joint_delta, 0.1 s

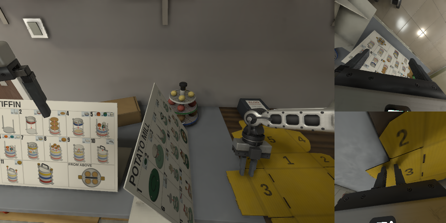R joints 62 82 -93 94 -80 77 41, 280 -434 17, -33 20 -92, -55 -83 2, 21. L joints 122 34 -100 94 -63 97 -121, 431 138 353, 0 0 -100, 0 100 0, 110. Torso joints 451. Base. Head -25 36. Camera 117 -36 520, 73 -34 -59, -42 -91 0

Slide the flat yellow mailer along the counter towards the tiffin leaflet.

R509482475496507476501503 L498496499493500501497500 B500500500 E500500
